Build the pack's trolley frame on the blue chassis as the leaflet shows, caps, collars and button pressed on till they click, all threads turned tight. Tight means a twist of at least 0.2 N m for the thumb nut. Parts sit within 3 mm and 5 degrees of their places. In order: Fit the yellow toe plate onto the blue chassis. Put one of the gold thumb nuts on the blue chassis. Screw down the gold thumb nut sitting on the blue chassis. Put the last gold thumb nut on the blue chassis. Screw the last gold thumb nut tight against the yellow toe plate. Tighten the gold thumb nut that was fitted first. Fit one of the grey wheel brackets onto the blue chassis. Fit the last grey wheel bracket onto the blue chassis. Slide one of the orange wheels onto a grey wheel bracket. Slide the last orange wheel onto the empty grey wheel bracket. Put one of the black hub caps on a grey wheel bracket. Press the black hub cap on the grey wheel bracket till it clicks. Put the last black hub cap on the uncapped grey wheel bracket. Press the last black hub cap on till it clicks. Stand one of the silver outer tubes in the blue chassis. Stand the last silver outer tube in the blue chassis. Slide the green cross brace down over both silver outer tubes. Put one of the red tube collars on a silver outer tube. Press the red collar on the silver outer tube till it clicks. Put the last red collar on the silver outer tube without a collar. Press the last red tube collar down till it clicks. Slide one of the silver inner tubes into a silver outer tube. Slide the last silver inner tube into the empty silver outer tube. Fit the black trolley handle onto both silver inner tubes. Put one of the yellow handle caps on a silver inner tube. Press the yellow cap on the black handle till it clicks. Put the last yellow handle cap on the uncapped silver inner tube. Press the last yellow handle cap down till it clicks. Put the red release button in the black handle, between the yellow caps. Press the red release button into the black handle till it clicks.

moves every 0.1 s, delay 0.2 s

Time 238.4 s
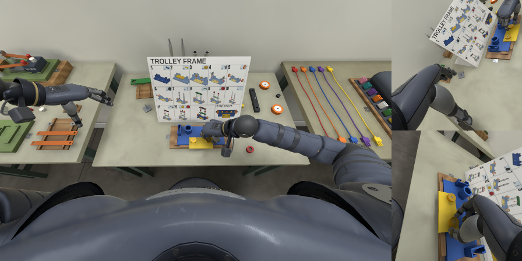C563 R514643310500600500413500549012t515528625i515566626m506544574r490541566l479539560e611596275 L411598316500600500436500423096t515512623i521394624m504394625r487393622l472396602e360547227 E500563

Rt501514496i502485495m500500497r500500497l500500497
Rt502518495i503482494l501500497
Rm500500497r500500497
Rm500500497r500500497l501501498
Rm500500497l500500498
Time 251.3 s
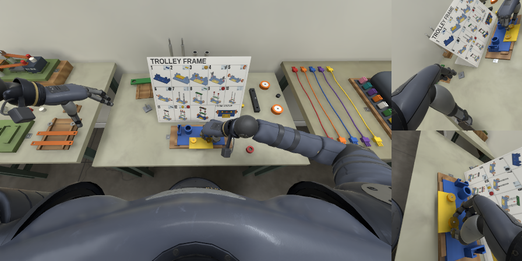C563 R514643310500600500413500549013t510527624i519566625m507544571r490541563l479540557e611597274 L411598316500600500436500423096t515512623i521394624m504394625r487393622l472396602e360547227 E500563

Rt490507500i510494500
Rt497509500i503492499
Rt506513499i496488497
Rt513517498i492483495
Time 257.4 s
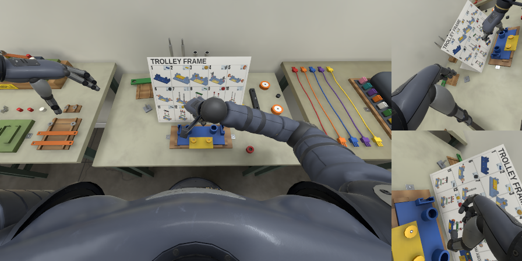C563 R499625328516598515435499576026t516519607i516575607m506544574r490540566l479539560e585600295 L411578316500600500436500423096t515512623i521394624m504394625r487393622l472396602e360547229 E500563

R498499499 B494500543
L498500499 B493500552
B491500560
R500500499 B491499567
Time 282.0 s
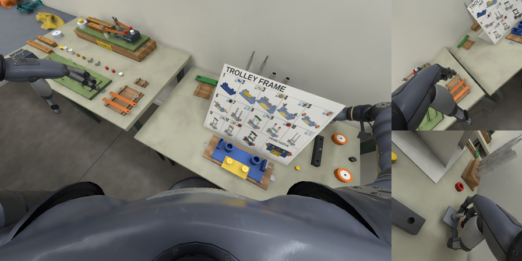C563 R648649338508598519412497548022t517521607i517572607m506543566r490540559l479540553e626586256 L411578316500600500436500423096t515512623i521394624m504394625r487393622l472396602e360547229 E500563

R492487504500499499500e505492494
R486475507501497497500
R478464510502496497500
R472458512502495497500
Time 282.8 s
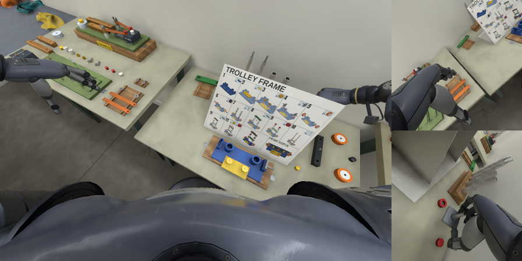C563 R634627344513596524409502540022t516521607i517572608m506544564r490542557l478541552e631578251 L411578316500600500436500423096t515512623i521394624m504394625r487393622l472396602e360547229 E500563

R466459510503497497500
R465460510504497497500
R464461509504497497500
R463462508504497497500
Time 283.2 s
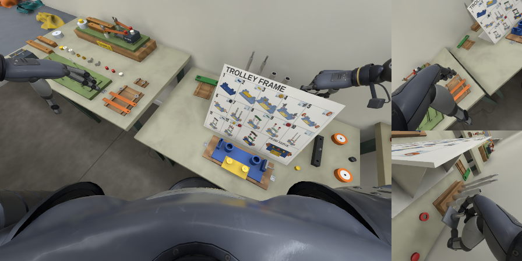C563 R621611349517594528407505536023t516521607i517572608m506545563r490542556l478541552e632573252 L411578316500600500436500423096t515512623i521394624m504394625r487393622l472396602e360547229 E500563

R462463507504497497500
R460465506505497497500
R457467504505496497500
R455470502504496497500
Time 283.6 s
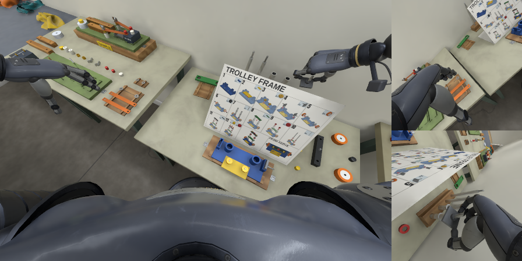C563 R603593353521591536406509532023t516521607i517572608m506545563r490542556l478541552e632572257 L411578316500600500436500423096t515512623i521394624m504394625r487393622l472396602e360547229 E500563

R453473500504495497500
R451479497505494497500
R449485494504493497500
R449493491503492497500
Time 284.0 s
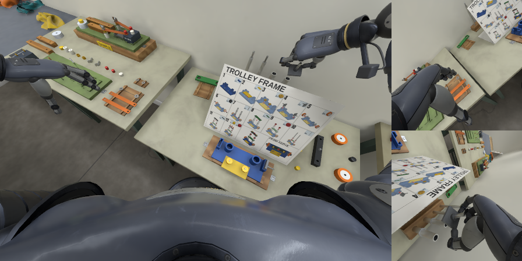C563 R583580354523587544404512526023t516521607i517572608m506545563r490542556l478541552e628573268 L411578316500600500436500423096t515512623i521394624m504394625r487393622l472396602e360547229 E500563

R449502488502491497500
R451512487501490498500
R453520486499490498500
R456527486498490499500
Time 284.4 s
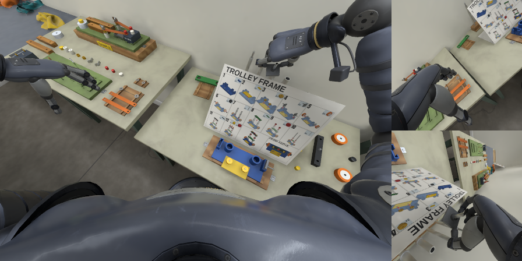C563 R561578350521584550402516515023t516521607i517572608m506545563r490542556l478541552e622575278 L411578316500600500436500423096t515512623i521394624m504394625r487393622l472396602e360547229 E500563

R459531486497491500500
R461534488496493500500
R462536490495494500500
R463537491494494501500
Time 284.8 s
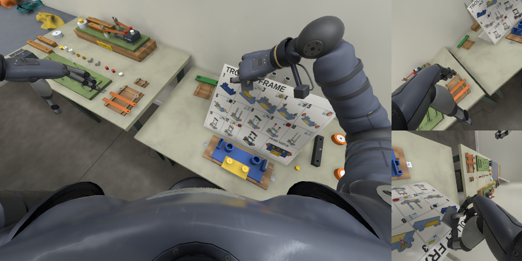C563 R542590344516585550402518501023t516521607i517572608m506545563r490542556l478541552e615582284 L411578316500600500436500423096t515512623i521394624m504394625r487393622l472396602e360547229 E500563

R464538492494495501500
R464538494494497502500
R464538495494498502500t500505498i500494498
R464539496494499502500t500506498l500500499
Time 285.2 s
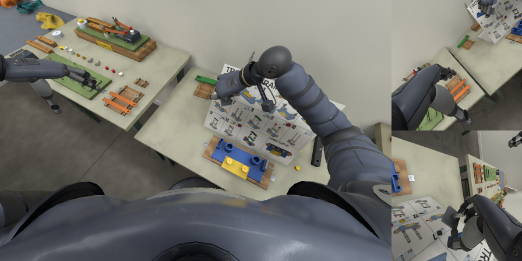C563 R527605340512589544402517492023t516521607i517572608m506545563r490542556l478541552e605591287 L411578316500600500436500423096t515512623i521394624m504394625r487393622l472396602e360547229 E500563

R463539498493500503500t501507498i501493498r500501499
R463538499493501504500t501508498i502492497
R463537499493502504500t501509498i502491497
R463537500493502504500i501490497
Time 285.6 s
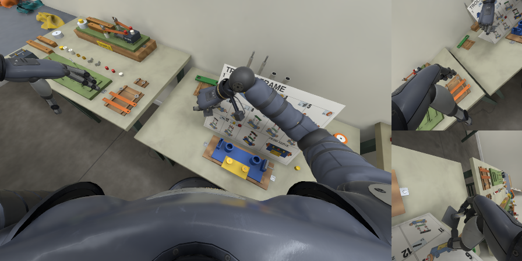C563 R511622338509593535401513489022t516521606i517572608m506545563r490542556l478541551e594600289 L411578316500600500436500423096t515512623i521394624m504394625r487393622l472396602e360547229 E500563

R462537501493503505500
R464536502493504505500t501510497
R468532503494504504500
R475524502496503504500
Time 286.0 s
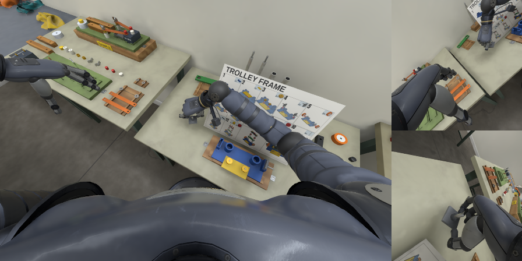C563 R492641338503597522400505493022t516521607i517571608m506545563r490543556l478541551e581608289 L411578316500600500436500423096t515512623i521394624m504394625r487393622l472396602e360547229 E500563

R484514501497502503500
R493507501
Rt500507498i501494498l500501500
R500500500t500504499i501496499
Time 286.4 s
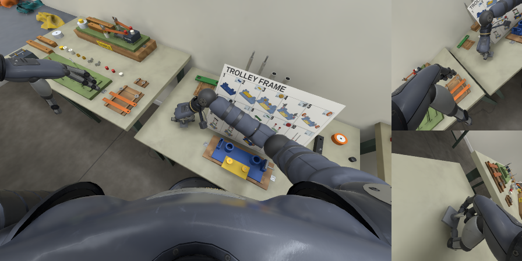C563 R483650338500599516400500496022t517521607i517571608m506545563r490543556l478541551e571612289 L411578316500600500436500423096t515512623i521394624m504394625r487393622l472396602e360547229 E500563

hold
Rr500500501l501500501
R500502500
R500506500
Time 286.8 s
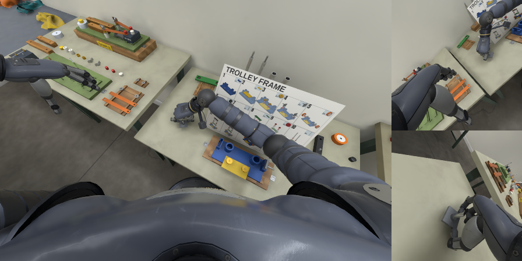C563 R482650339499599516400500496023t516521607i517572608m506545563r490543556l478542551e570612289 L411578316500600500436500423096t515512623i521394624m504394625r487393622l472396602e360547229 E500563

R500509500
R501508500
R500505500
hold
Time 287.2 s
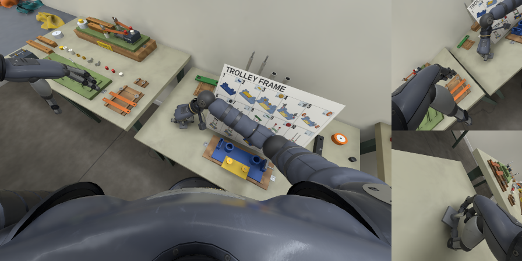C563 R482653339500599516400500496023t516521607i517572608m506545563r490543557l478542552e570612288 L411578316500600500436500423096t515512623i521394624m504394625r487393622l472396602e360547229 E500563

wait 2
Rt500502499i500498499
R501500500500501501500t500501500i500499500
Rt500498500i500501500
R500500500500501500500t500497500i500502500
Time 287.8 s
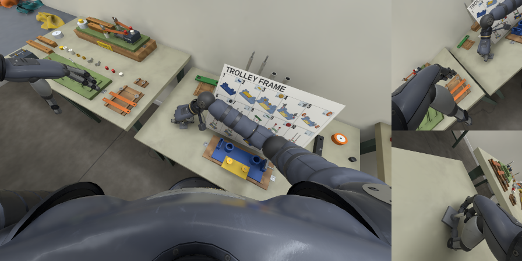C563 R482654339499599516400500496023t516521607i517572608m506545563r490543557l478542552e570613288 L411578316500600500436500423096t515512623i521394624m504394625r487393622l472396602e360547229 E500563

R500500500t499496500i500504500
R500498499t497495501i499506500m500499503r500499502l500499501
R500490499t499497500m500498506r500498503l501497503
R500481498m500498507r500497504l500499503
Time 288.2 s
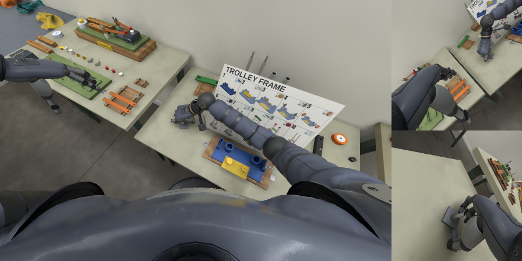C563 R482654339499599516400499498027t516518607i517574608m506545563r490543557l478542552e570613287 L411578316500600500436500423096t515512623i521394624m504394625r487393622l472396602e360547229 E500563

R501477498500499500500m500499507r500497504l501498504
R501479498t501500500m500500505r500498504l501498503
R500487498i500499500r500500502l501498503
Rr500500502l500500502
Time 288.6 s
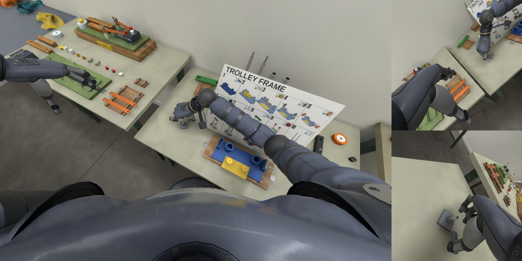C563 R483647338499599516400500497031t515515607i516579608m506543570r490540561l478540555e571611289 L411578316500600500436500423096t515512623i521394624m504394625r487393622l472396602e360547229 E500563

Rm500500501r500500502
Rr500500502
Rl500500501
Rr500501501l500500501 Li499500500m500507500r500502500
Li497500500m500533494r500520501l501508504
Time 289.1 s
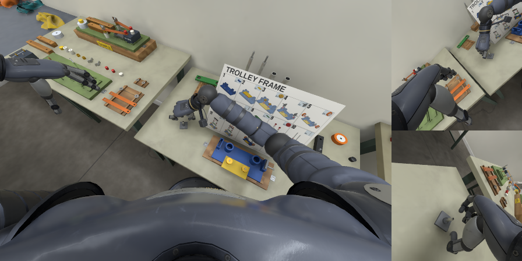C563 R483644337499599516400499497031t516515607i516578608m506543574r490539565l479539558e571611290 L411578316500600500436500423096t515512623i521394624m504394625r487393622l472396602e360547229 E500563

Li495500500m501556473r501552487l503537506
Li495500500m502552457r502563457l507561486
Lm502529460r502543447l506555457
Lr502515460l505527453
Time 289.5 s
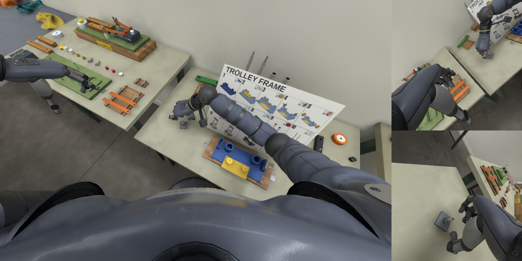C563 R483644337499599516400499497031t516515607i516578608m506543574r490540566l478539559e571611290 L411578316500600500436500423080t515512623i517395624m505440610r488431617l473419609e360547229 E500563

Lm501502491r501501486
Lm500500494r500500498l500499493
Lt500499500i500502501m500500496r500500497l500500497
R503493499500501500500 L505502506501502501500t500491502i500515502
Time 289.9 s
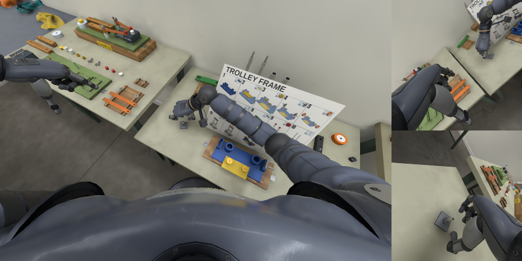C563 R483644337499599516400499497031t516515607i516578608m506543574r490540566l478539559e571611290 L411578316500600500436500423072t515512623i515395624m506457578r490460569l479461562e360547229 E500563

R509481496500503500500 L512507515503504503500t500488501i500517499
R515470494499505500500 L521513523505507504500t500486500i500513497
R519462492498506500500 L528518529507510504500t500488495i500510487
R521458491498506500500 L531522531508511504500t500489489i501510484
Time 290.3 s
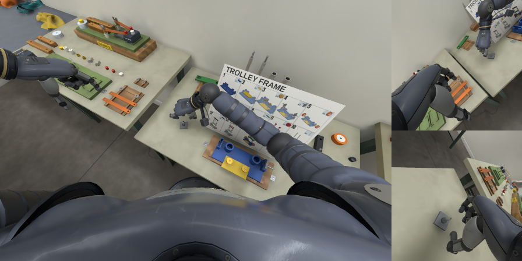C563 R485639336499599516400499500031t516515607i516578608m506543574r490540566l478539559e573610290 L414580320497600503433500426054t515503625i515411625m506457574r490460566l478461560e360547233 E500563

R522458490498506499500 L532526529508511504500t501488483i500504492
R522458490498506499500 L532529525508512503500t500493489i500502495
R522457490497507500500e511490506 L533530521508512503500t500490498i501509496m500500498r500500498l500500499
R522457491497507500500 L535531517509511503500t499499498i500502496m500500499r500499500l501500500
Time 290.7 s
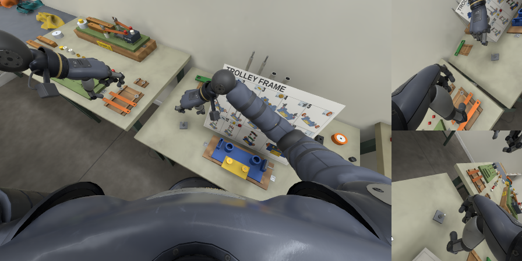C563 R494621332501599514400500509031t516515607i516578608m506543574r490540566l478539559e580606291 L428590333493599515421503439034t516487611i516420611m506457574r490460566l478461560e360548250 E500563

R522458490498506500500 L536532513509511503500t500495498i501504499r500500499l501500499
R522458489499506500500 L537533508509512503500t500503496i499496500m500500501r500500501l500500501
R522459488499507500500 L538534504509512503500e512514528
R519465489499507500500 L538534500509512504500e513515527
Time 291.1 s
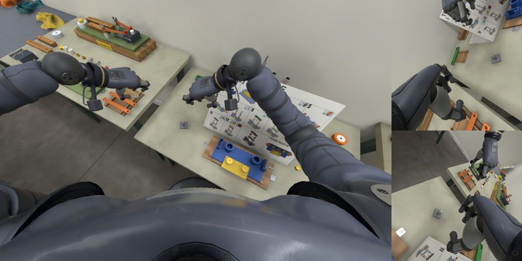C563 R503604328501599511402499518031t516515607i516578608m506543574r490540566l478539559e585601294 L441602340492596526413506452027t516482609i516424607m506457573r490460566l479461559e364552264 E500563

R514475491500505500500 L538533496510511505500t500501500e515519526
R508486494 L538533492511511505500
R503494498500501500500 L538532489511511505500
L536532486512511504500
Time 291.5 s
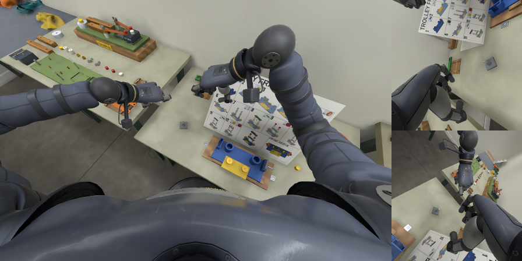C563 R511589323502599511404499527031t516515607i516578608m506543574r490540566l478539559e589595297 L457617341492591540405505469030t516484607i516422607m506457574r490460566l478461560e370560277 E500563

R500500500 L534533483513511504500
L531534481514510504500
L527535480515510503500
L519532482514508501500
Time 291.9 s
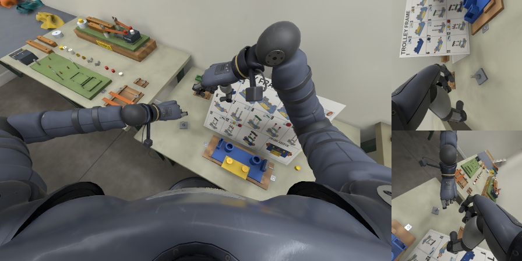C563 R512588323502599511404499528031t516515607i516578608m506543574r490540566l478539559e590594298 L475632335495581559401502488030t516484607i516422607m506457574r490460566l478461560e378574283 E500563

L510527486511505499500
L504517492507503499500
L501507497
hold
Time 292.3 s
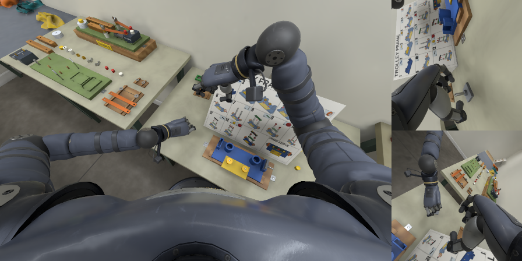C563 R512588323502599511404499528031t516515607i516578608m506543574r490540566l478539559e590594298 L483645328500569572400502498030t516484607i516422607m506457574r490460566l478461560e383590278 E500563

hold
L500501501
L500509505
L500517509
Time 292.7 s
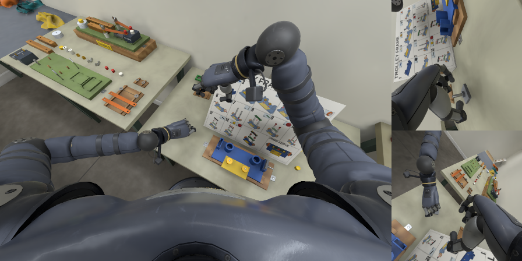C563 R512588323502599511404499528031t516515607i516578608m506543574r490540566l478539559e590594298 L483646328501568573400502499030t516484607i516422607m506457574r490460566l478461560e383591277 E500563

L500519511
L500517510
L500511505
L499506501499500500500
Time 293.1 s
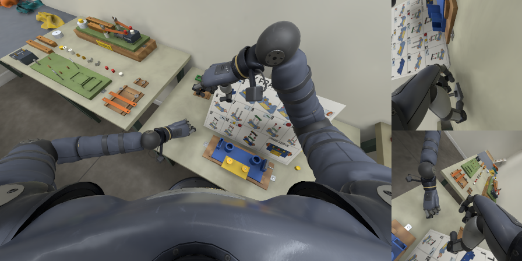C563 R512588323502599511404499528031t516515607i516578608m506543574r490540566l478539559e590594298 L483653332501568573400502499030t516484607i516422607m506457574r490460566l478461560e385594277 E500563

Lt504496500i501505500
hold
Lt504496500
Lt504495500i501505500
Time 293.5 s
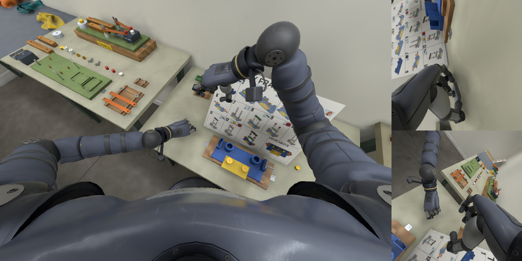C563 R512588323502599511404499528031t516515607i516578608m506543574r490540566l478539559e590594298 L483653333501568573400502499028t513483607i516423607m506457574r490460566l478461560e386594277 E500563

hold
Lt503496500i500505500
Lt502501500i500501500
Lt502497500i500504499m500500498r500500498l501500498
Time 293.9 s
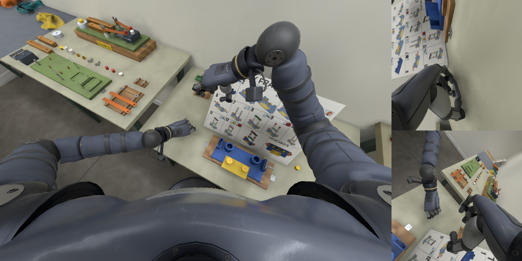C563 R512588323502599511404499528031t516515607i516578608m506543574r490540566l478539559e590594298 L483653333501568573400503499023t514480606i516427607m506457574r490460566l478461560e386594277 E500563

Lt502494499i501508498m500500497r500500497
Lt502492499i501509498m500500497l501499497
L498501499t503492498i502510497m500500497r500500497l501500497
L498494499t503491498m500500497r500500497l501500497
L499489500500500500500m500500497r500500497l500500498
